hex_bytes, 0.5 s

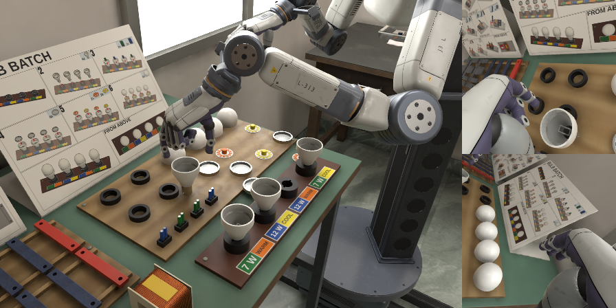R 52 371 1031, -30 94 -15, -84 -34 -43, 96, tips 15 -12 123, 21 106 124, 4 106 125, -13 107 122, -28 104 102. L -80 418 650, 0 100 0, 98 0 20, 46, tips 15 -5 124, 15 -89 125, 7 -43 74, -10 -41 65, -21 -39 59. Base. Camera 1358, 1 55 84, 100 -1 0

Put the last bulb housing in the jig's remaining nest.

8008008008008008000008008008008008008008008008008008008008008008008307DE86D7F37F4843837800800800800800800800800800800800800800800800800800800
